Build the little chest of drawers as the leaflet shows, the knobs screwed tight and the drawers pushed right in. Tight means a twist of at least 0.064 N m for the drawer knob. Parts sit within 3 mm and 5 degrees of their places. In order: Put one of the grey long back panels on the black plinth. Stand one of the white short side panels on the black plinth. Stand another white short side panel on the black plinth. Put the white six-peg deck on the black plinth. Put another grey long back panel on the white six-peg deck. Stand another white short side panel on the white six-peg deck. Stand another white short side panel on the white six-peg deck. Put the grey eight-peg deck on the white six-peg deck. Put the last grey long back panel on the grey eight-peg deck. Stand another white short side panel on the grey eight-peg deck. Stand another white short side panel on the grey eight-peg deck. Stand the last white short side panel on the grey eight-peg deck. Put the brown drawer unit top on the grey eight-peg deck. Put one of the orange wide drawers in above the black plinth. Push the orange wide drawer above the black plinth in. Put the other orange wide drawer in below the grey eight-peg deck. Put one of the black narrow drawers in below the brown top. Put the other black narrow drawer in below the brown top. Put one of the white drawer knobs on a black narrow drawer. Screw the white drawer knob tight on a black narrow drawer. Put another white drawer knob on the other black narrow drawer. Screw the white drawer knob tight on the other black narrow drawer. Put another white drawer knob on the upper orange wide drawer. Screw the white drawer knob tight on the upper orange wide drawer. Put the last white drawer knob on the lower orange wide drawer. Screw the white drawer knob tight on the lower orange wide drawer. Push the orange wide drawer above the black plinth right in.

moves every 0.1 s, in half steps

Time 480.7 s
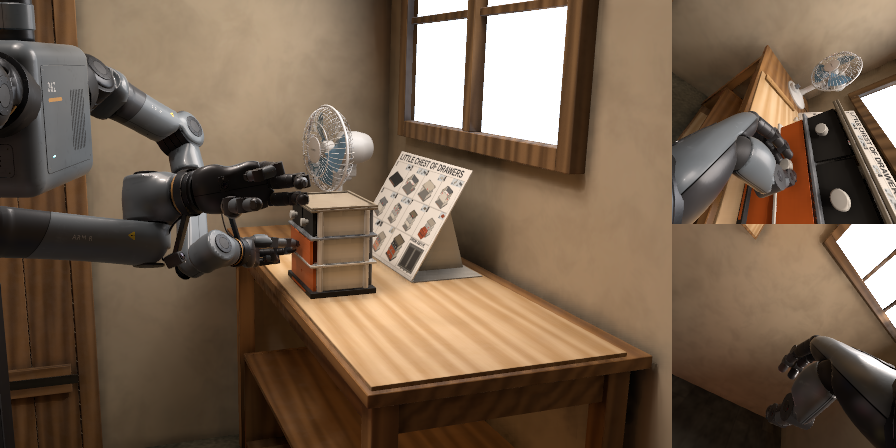C512 R481534477552488416583485554050t517514624i527580625m506580625r487540567e374529442 L473593656595500532529460413015t516471623i525440625m506439625r486458556e408533677

L484500497427502476500t500504500i501493500m500493500r500501502
L488500497406500471500t500502500r500501505e448446550
L492502498396500469500r500502507e442432551
L496502499395500467500t501500500i500498500m500499500r500501506
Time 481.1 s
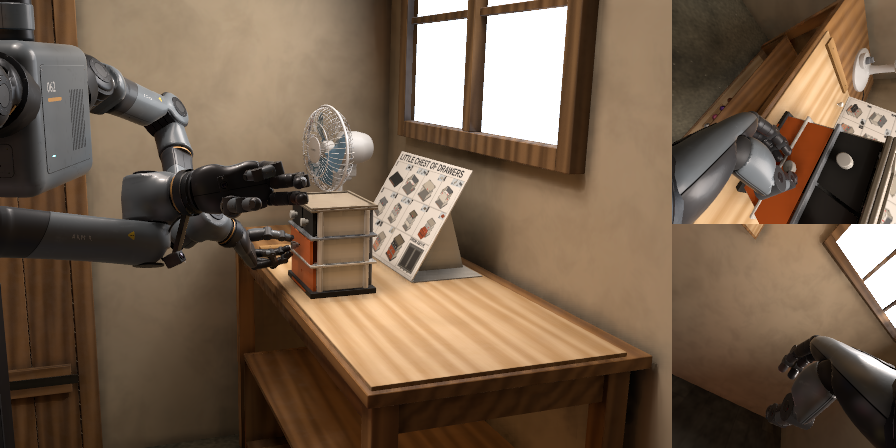C512 R481534477552488416583485554050t517514624i527580625m506580625r487540567e374529442 L471593655595500531516414452024t516474623i525434624m506433625r487459561e398523686

L500500500397502467500r500501505
L500500500399502468500r500500503
L498500500406502471500
L498502500416504473500r500500501e446474513
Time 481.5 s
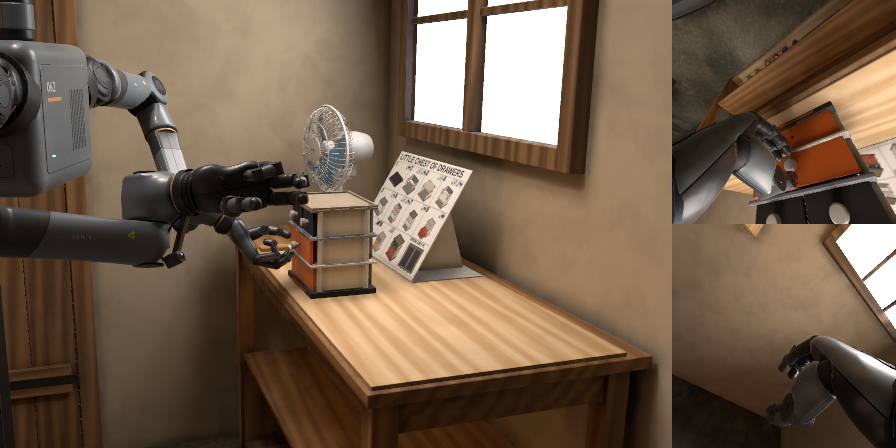C512 R481534477552488416583485554050t517514624i527580625m506580625r487540567e374529442 L471593655595499531489406532024t517474623i525433624m506433625r487460566e384511693

L500502500423504477500
L498504502431502481500e460506504
L500502502435502480500
L499504504435502480500
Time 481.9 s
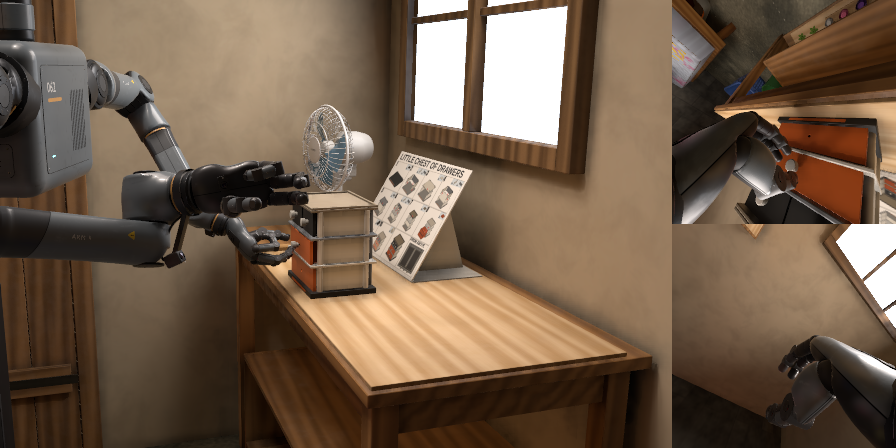C512 R481534477552488416583485554050t517514624i527580625m506580625r487540567e374529442 L471593655595500530476438574024t517474623i525433624m506433625r487460567e376511694

L502502502431500479500
L502502500418500474500
L500502498404500469500
L500500498397500467500
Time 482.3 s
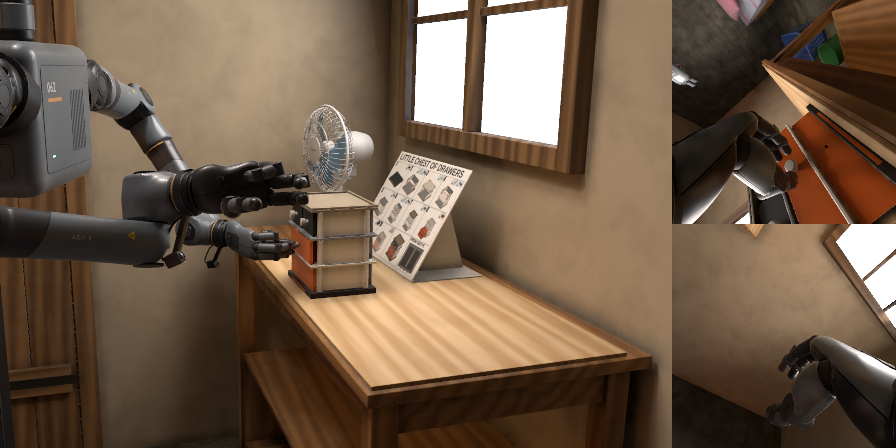C512 R481534477552488416583485554050t517514624i527580625m506580625r487540567e374529442 L471594655595500530470490595024t517474623i525433624m506433625r487460567e376518693

L500500498395500467500
L500500498395500467500
L500500498393498464500
L500500500393496464500
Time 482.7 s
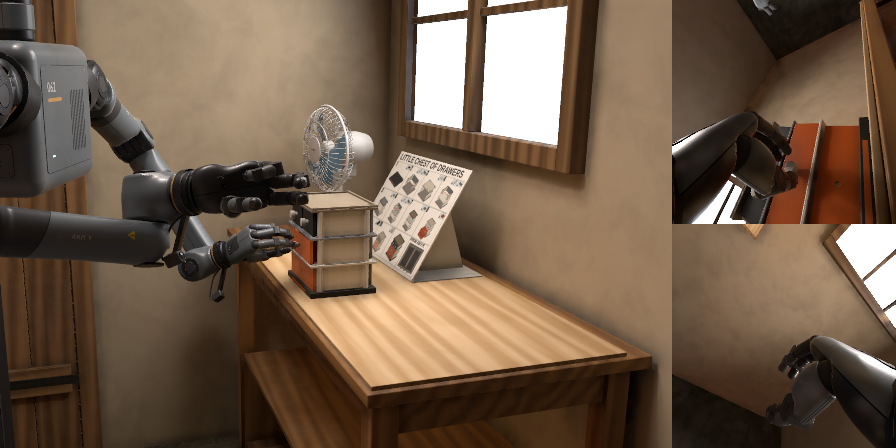C512 R481534477552488416583485554050t517514624i527580625m506580625r487540567e374529442 L471594654595500530480574564024t517474623i525433624m506433625r487460567e377537686

L498500500393498466500
L500498500395498467500
L502498500397496467500
L507500504416496473500
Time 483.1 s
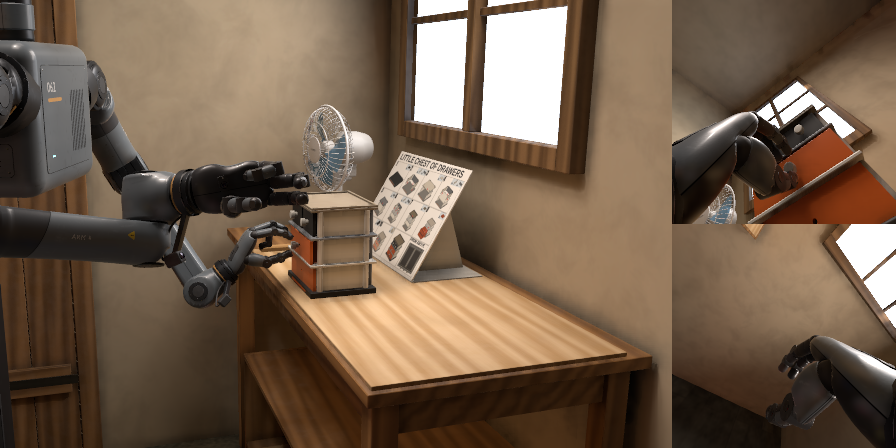C512 R481534477552488416583485554050t517514624i527580625m506580625r487540567e374529442 L471593654596500530502600493024t517474623i525433624m506433625r487460567e376554674

L513500507439496480500
L513500507467496491500
L510500502
hold
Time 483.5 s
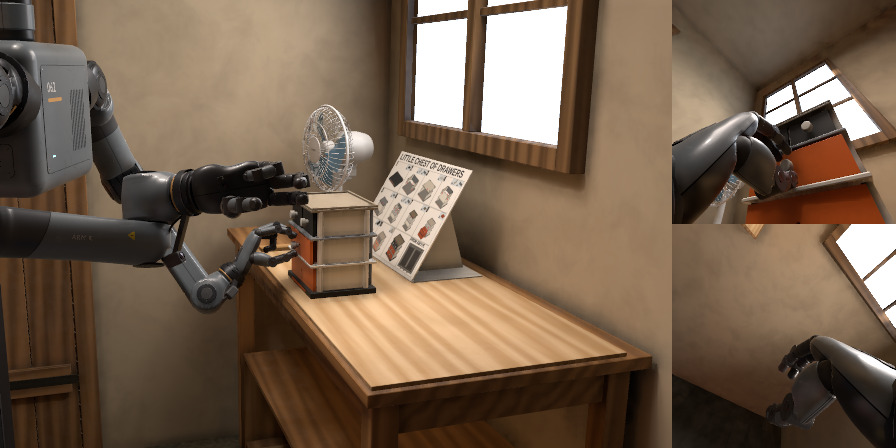C512 R481534477552488416583485554050t517514624i527580625m506580625r487540567e374529442 L473593655595501531508596473024t517474623i525433624m506433625r487460567e377559669

hold
L500500502500500500500
hold
hold
Lt500498500i500502500m500503500
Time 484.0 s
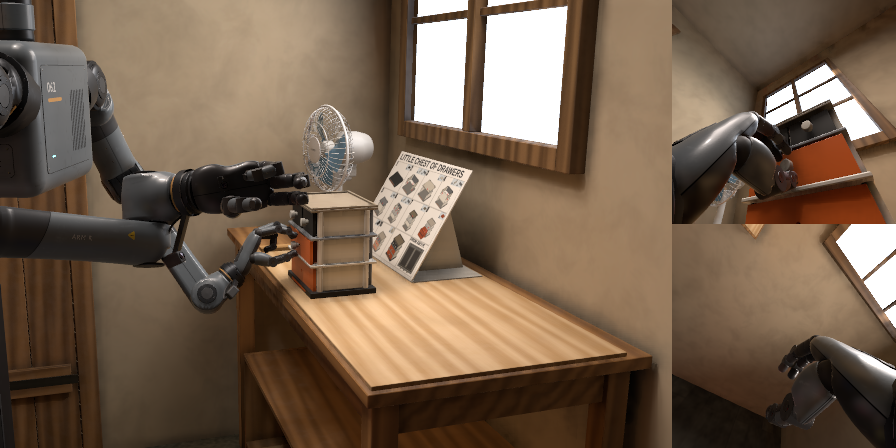C512 R481534477552488416583485554050t517514624i527580625m506580625r487540567e374529442 L473593655595501531508596473024t517474623i525433624m506433625r487460567e377559669

Lt500495500i500504500m500505500
Li500504500m500505500
Lt500499500i500505500m500505500
Lt500502500i500505500m500505500
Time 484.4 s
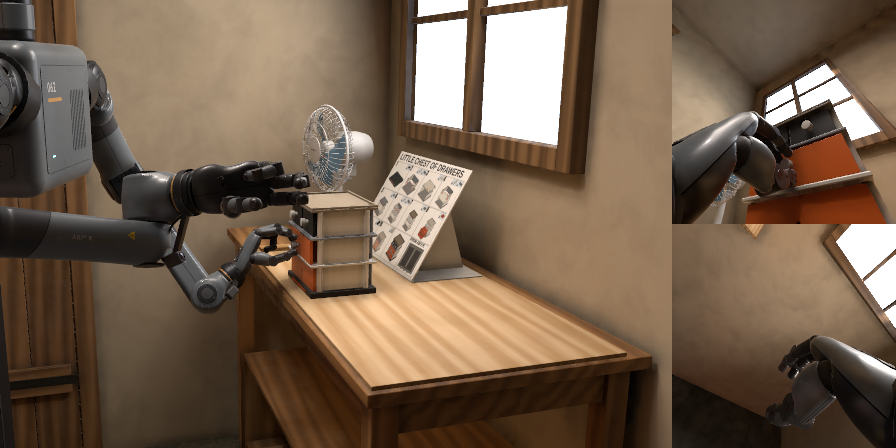C512 R481534477552488416583485554050t517514624i527580625m506580625r487540567e374529442 L473594655595501531508596473016t517471624i525439625m506439625r487460567e377559669

Li500505500m500505500
Lt500501500i500505500m500505500
Li500505500m500501500
Li499505500
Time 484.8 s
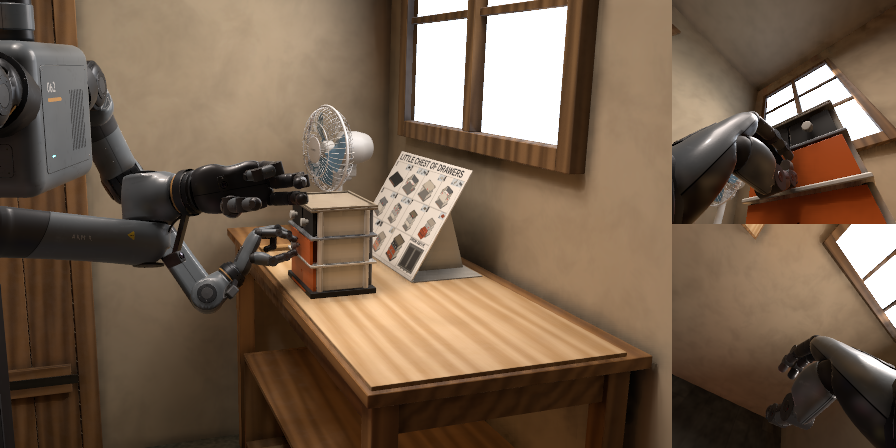C512 R481534477552488416583485554050t517514624i527580625m506580625r487540567e374529442 L473593656595501531508596473014t517473624i524444625m506442625r487460567e377559669

L500502498t500496499i500501499m500503498
Lt501492498i500503498m500505498r500500498
Lt501489497i500505497m500507497r500500497
L500502500504500501500t501490498r500500497
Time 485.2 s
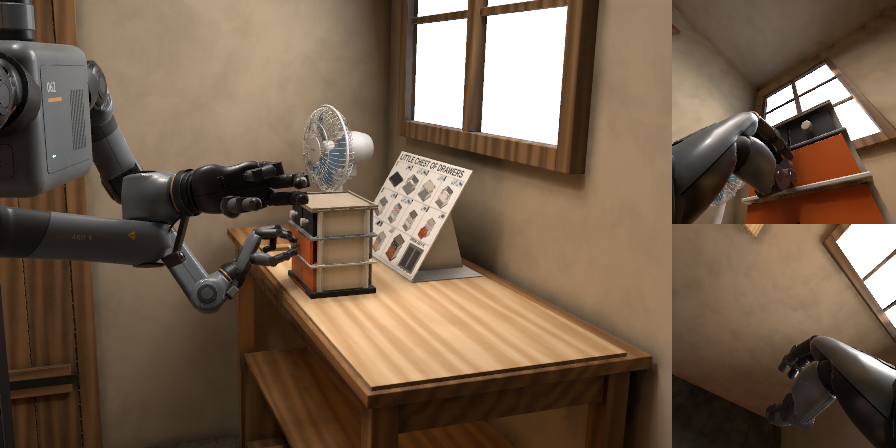C512 R481534477552488416583485554050t517514624i527580625m506580625r487540567e374529442 L473593655595501531508596474010t517470623i524444624m506443625r487460564e377559668

L502502500521500507500r500500497
L504502501546500514500r500500497
L504502501575500523500r500500497
L505502503596500531500t500492498r500500497
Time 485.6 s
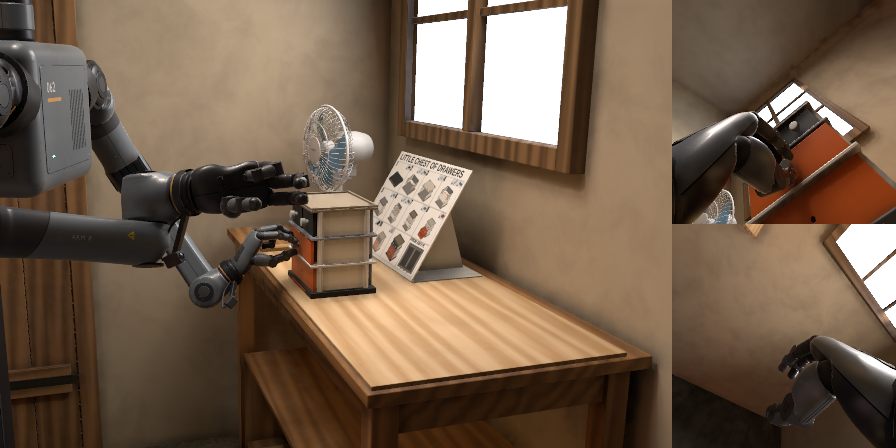C512 R481534477552488416583485554050t517514624i527580625m506580625r487540567e374529442 L474594655595500531495599515010t517470623i524443624m506443625r487460561e378555673

L505502503603500533500r500500497
L505502503607500534500
L503502503607500536500t500491498r500499498
L503502503607500536500
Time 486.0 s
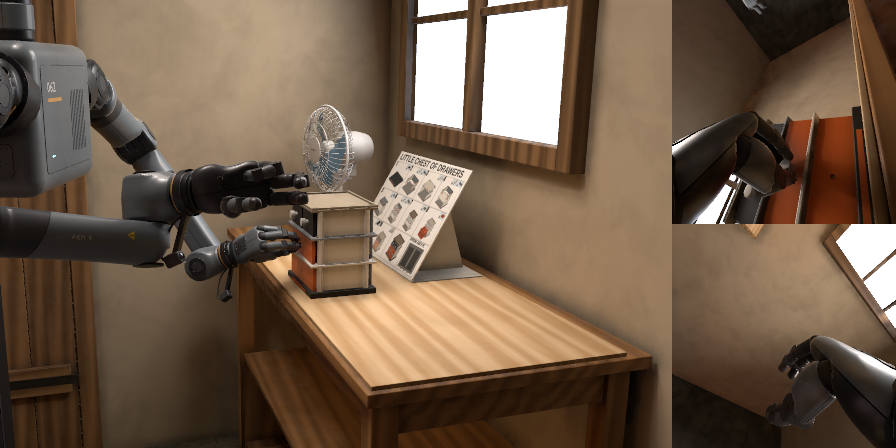C512 R481534477552488416583485554050t517514624i527580625m506580625r487540567e374529442 L475594656595499532473554580010t517470623i524444624m506443625r487459558e379538685

L503502505607500536500
L501500504607500536500r500498499
L499498504603502535500
L500498502597502534500
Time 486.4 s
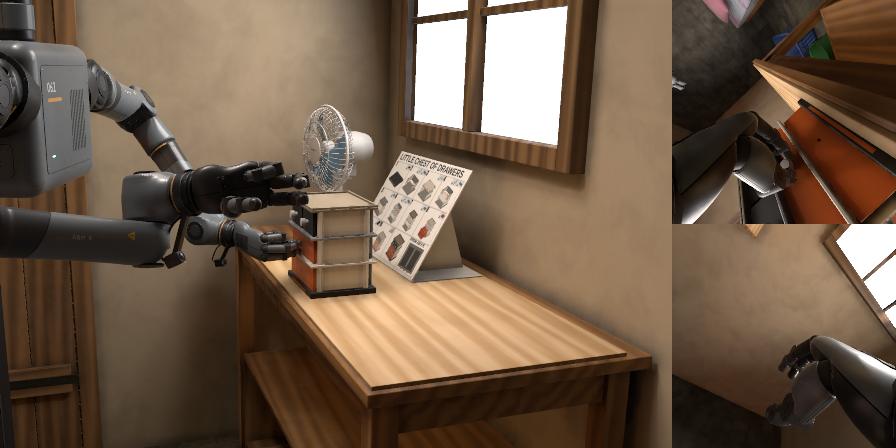C512 R481534477552488416583485553050t517514624i527580625m506580625r487540567e374529442 L475594656595498532468484594010t517470623i524443624m506443625r486457556e377519692

L500498500583500531500e494456509
L500496500572500526500
L500496500565502520500e504488501
L500498500561502520500
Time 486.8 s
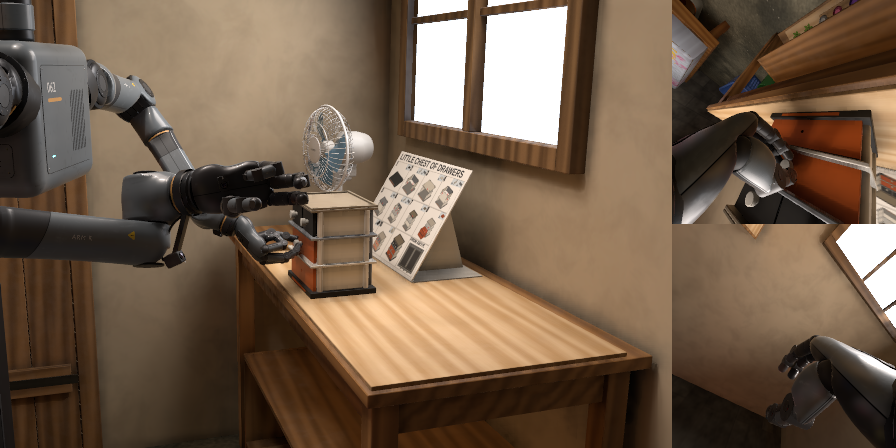C512 R481534477552488416583485554050t517514624i527580625m506580625r487540567e374529442 L476594657595499531478427564010t517470623i524443624m506443625r486457556e377513693

L502498500563500520500
L500498500567500521500
L500498500571500524500
L500500500582498528500
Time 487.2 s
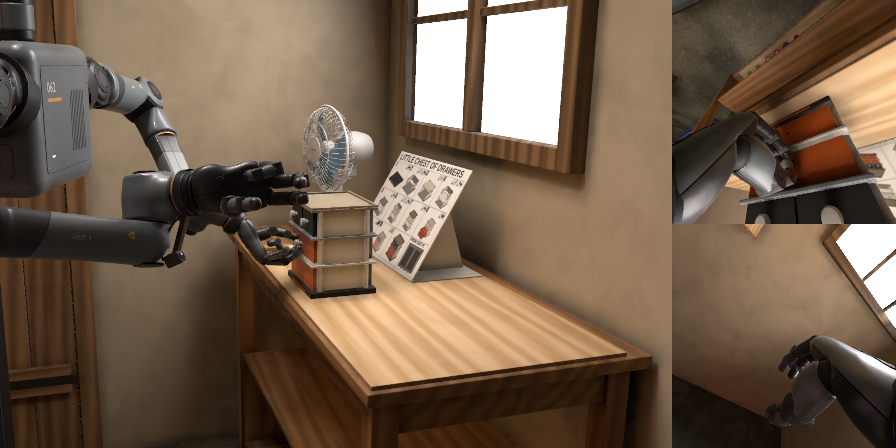C512 R481534477552488416583485554050t517514624i527580625m506580625r487540567e374529442 L476594657595499531491404527010t517470623i524443624m506443625r486457556e382514693

L500500500596498531500
L500498500603498533500
L500498500607498534500e570564460
L500496498607498536500t499491497
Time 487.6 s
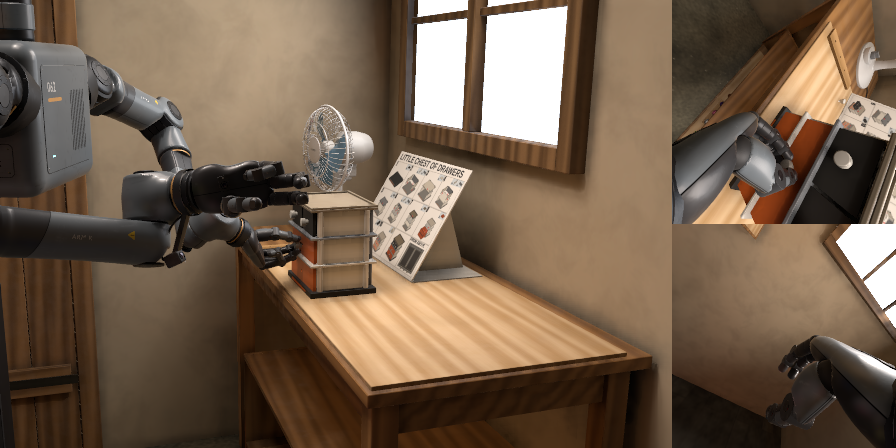C512 R481534477552488416583485554050t517514624i527580625m506580625r487540567e374529442 L475594657595501531518418446010t517470623i524443624m506443625r486457556e394525687

L500496498607498534500
L500496498592498528500
L500496498571498522500
L500498498543498511500
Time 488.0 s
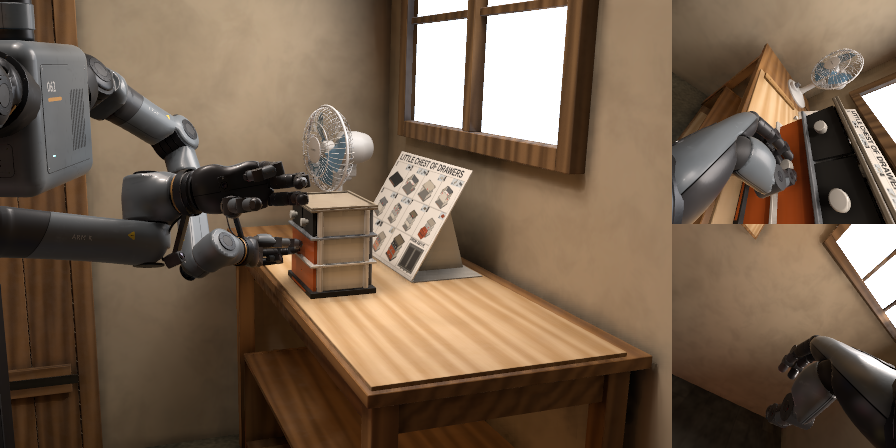C512 R481534477552488416583485554050t517514624i527580625m506580625r487540567e374529442 L475593657595501532530464412010t517470623i524444624m506444625r486457556e405535677

hold
L500498498504500499500
hold
Lt499492498i500504499
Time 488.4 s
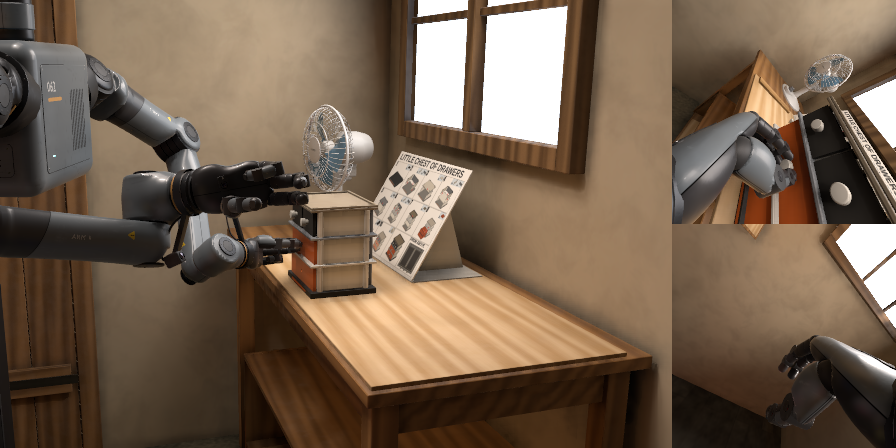C512 R481534477552488416583485554050t517514624i527580625m506580625r487540567e374529442 L475593657595500532531472409010t517470623i524444624m506444625r486457556e406536676

Lt500496499i500502500m500503499
L498500500t500501500i500499500m500499500
hold
L500500500t500502500i500498500m500498500
Lt500502500i500498500m500498500
Lt500504500i500496500m500496500
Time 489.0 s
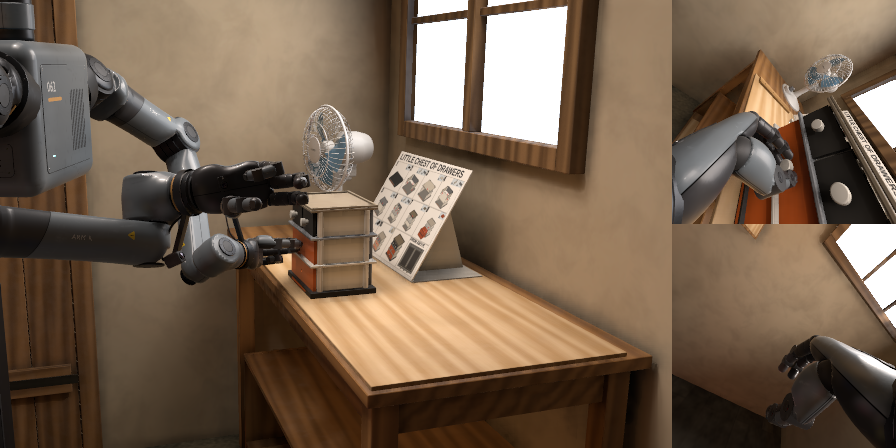C512 R481534477552488416583485554050t517514624i527580625m506580625r487540567e374529442 L475593656595500532531471409014t517472623i525442625m506441625r486457556e406536676

Li501492500m500491499r500502504
Lt500501500m500493500r500501505
Lt500498500r500501505
Lr500501506
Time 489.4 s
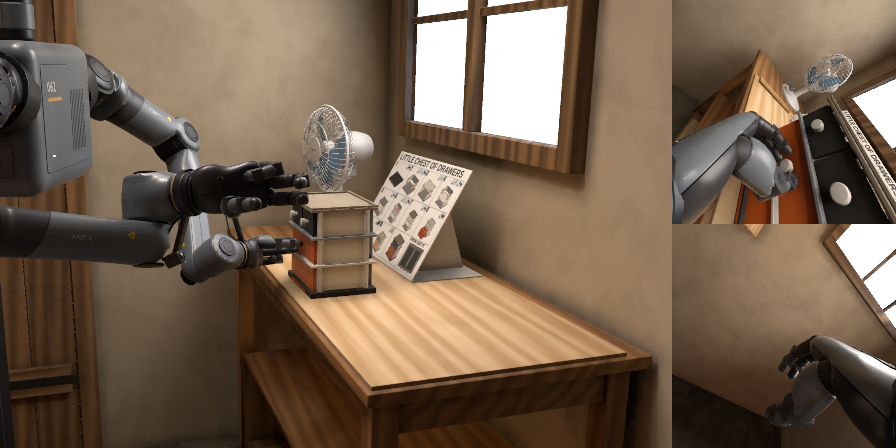C512 R481534477552488416583485554050t517514624i527580625m506580625r487540567e374529442 L475593656595500532531471409025t517475623i525434625m506433625r487459561e406536676

hold
L498500500498500500500r500501504
L494500499483500494500
L486500497462500488500
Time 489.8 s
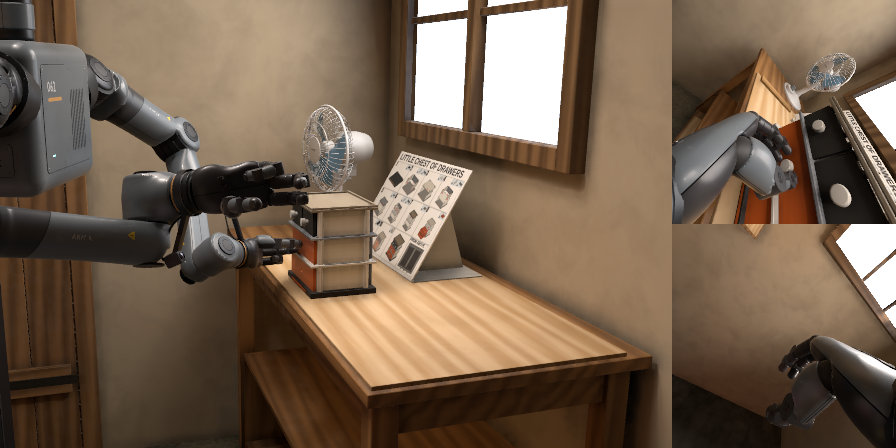C512 R481534477552488416583485554050t517514624i527580625m506580625r487540567e374529442 L475593656595500532531469410024t517473623i525433625m506433625r487460566e405536677

L484500497435500480500
L488500497410500470500
L494500499397500465500
L498500500395500465500e440428548
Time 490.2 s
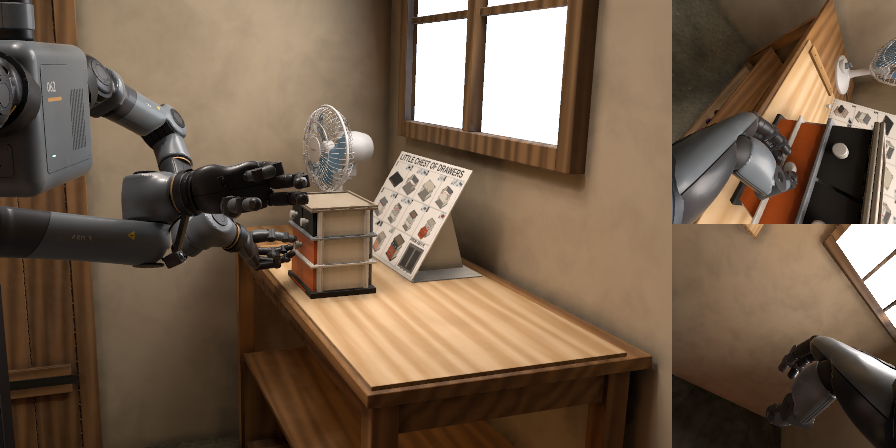C512 R481534477552488416583485554050t517514624i527580625m506580625r487540567e374529442 L473594656595500532517416448024t517473623i525433625m506433625r487460567e395528686

L500500500395502465500
L500500500393502464500
L500500500401502468500
L500500498412504473500e444474512
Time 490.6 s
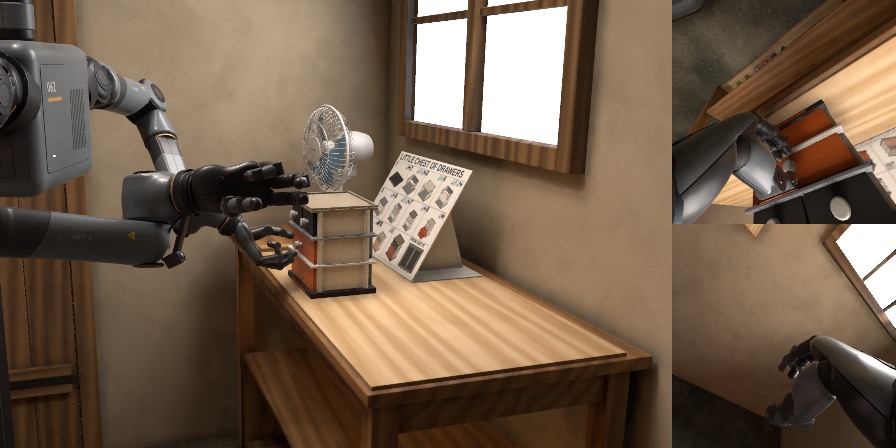C512 R481534477552488416583485554050t517514624i527580625m506580625r487540567e374529442 L473593656594499533491403522024t517473623i525433625m506433625r487460567e382514693

L500502500422504475500
L498504502431502477500e448512503
L500504502439502480500e455524498
L499504504443502481500
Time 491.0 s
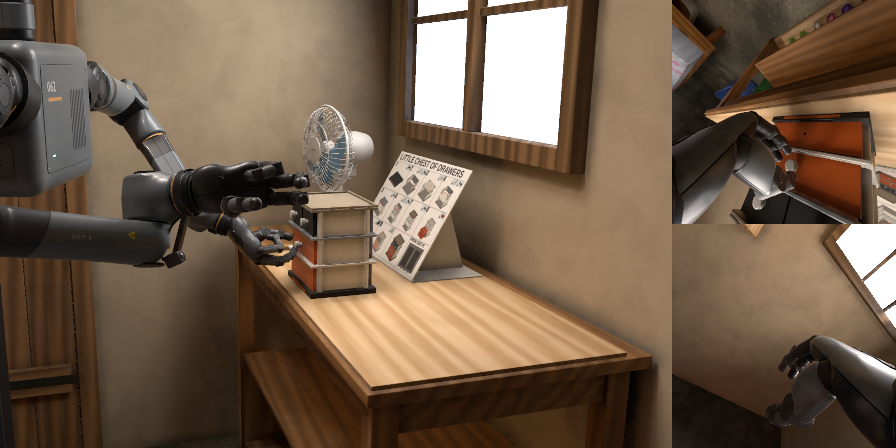C512 R481534477552488416583485554050t517514624i527580625m506580625r487540567e374529442 L473593655595499532477427565024t517473623i525433625m506433625r487460567e371516693

L499502504443502479500
L502502502431500477500
L502502500416500473500
L500502498403502468500
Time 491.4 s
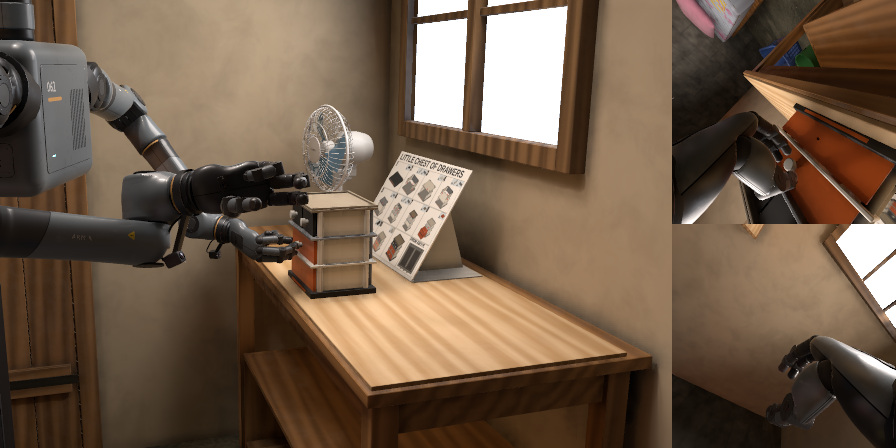C512 R481534477552488416583485554050t517514624i527580625m506580625r487540567e374529442 L473594656595499532469470590024t517473623i525433625m506433625r487460567e372520692

L500500498397502465500
L500500498393500464500
L500500498393500464500
L500500498393498464500
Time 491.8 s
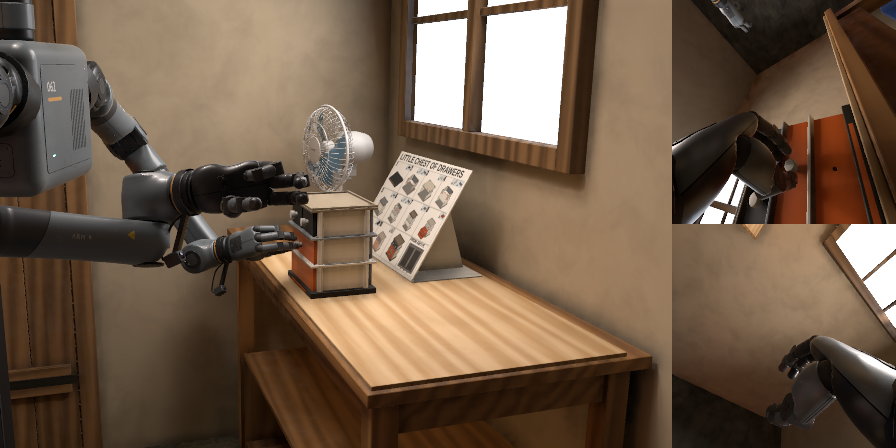C512 R481534477552488416583485554050t517514624i527580625m506580625r487540567e374529442 L472594655595500531475558577024t517473623i525433625m506433625r487460567e373538686

L500498498393498464500
L500498500393498464500
L500500500393496464500
L503500503404496469500
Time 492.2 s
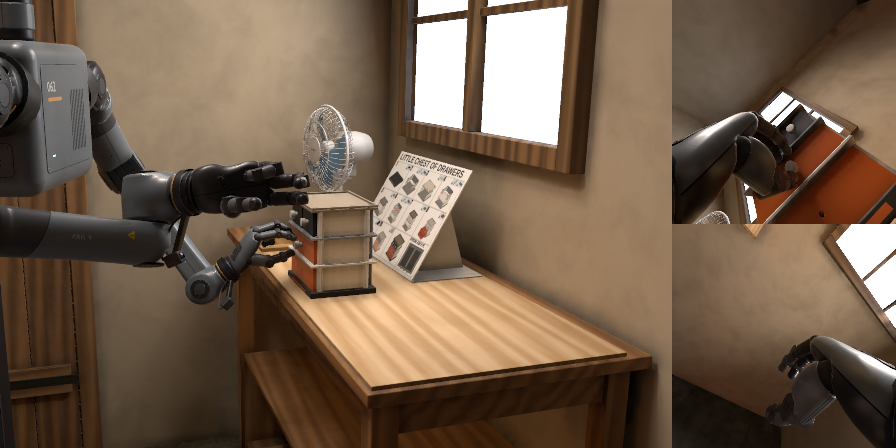C512 R481534477552488416583485554050t517514624i527580625m506580625r487540567e374529442 L472594655595500531497599510024t517473623i525433625m506433625r487460567e374556672

L511500506427496476500
L513502507454498486500
L511500505479498493500
L507500504494498499500
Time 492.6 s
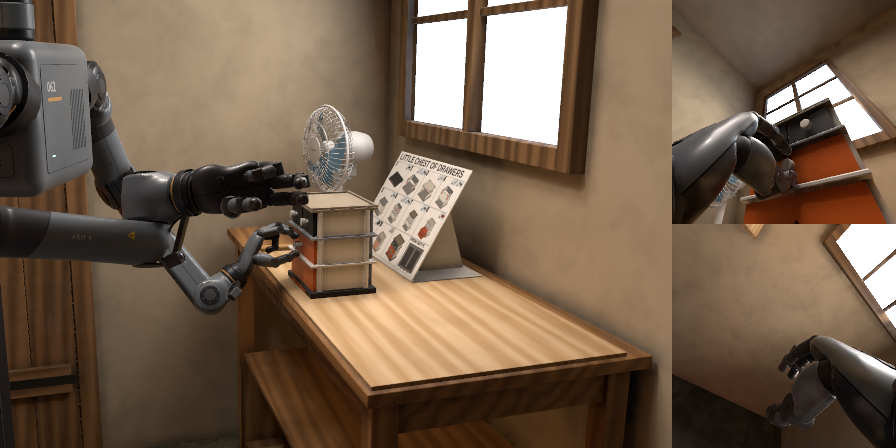C512 R481534477552488416583485554050t517514624i527580625m506580625r487540567e374529442 L474594656595500532509596474024t517473623i525433625m506433625r487460567e375562665

hold
hold
hold
Lt500496500i500505500m500506500
hold
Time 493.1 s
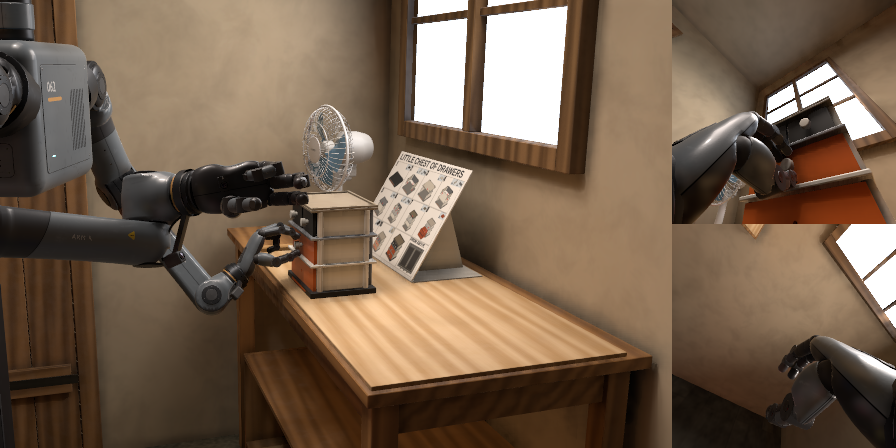C512 R481534477552488416583485554050t517514624i527580625m506580625r487540567e374529442 L475594656595500533509596473019t517472623i525436625m506436625r487460567e375562665

Li500505500m500506500
Lt500502500i500505500m500506499
Li500505500m500506500
Li500505500m500505500
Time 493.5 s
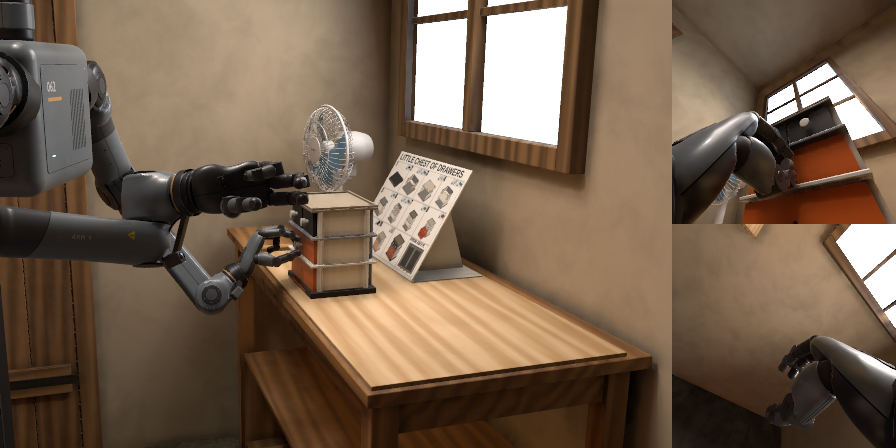C512 R481534477552488416583485554050t517514624i527580625m506580625r487540567e374529442 L475594656594500533509596473014t517472623i525441625m506443625r487460567e375562665

Lt500499500i500501500m500500499
Lt501495499i500502499m500501498r500500499
Lt501491498i500504498m500503498r500500497
Lt501493499i500503499m500503499
L500500500511500505500i500504499m500503499r500500497
